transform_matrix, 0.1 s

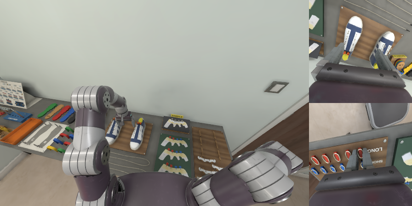R 133 -353 18, 0 0 -100, 18 98 0, 17. L 455 214 251, 0 0 -100, 0 100 0, 94. Base. Camera 24 1 885, 72 2 -69, 2 -100 0
right matrix: -0.984 0.179 -0.003 0.133 0.179 0.984 0.005 -0.353 0.003 0.004 -1.000 0.018; gripper: 0.017
left matrix: -1.000 0.000 -0.002 0.455 0.000 1.000 0.000 0.214 0.002 0.000 -1.000 0.251; gripper: 0.094
base: 0.000 0.000 0.000

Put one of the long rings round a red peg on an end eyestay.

right matrix: -0.984 0.179 -0.001 0.134 0.179 0.984 0.003 -0.352 0.002 0.003 -1.000 0.024; gripper: 0.015
left matrix: -1.000 0.000 -0.001 0.455 0.000 1.000 0.000 0.213 0.001 0.000 -1.000 0.251
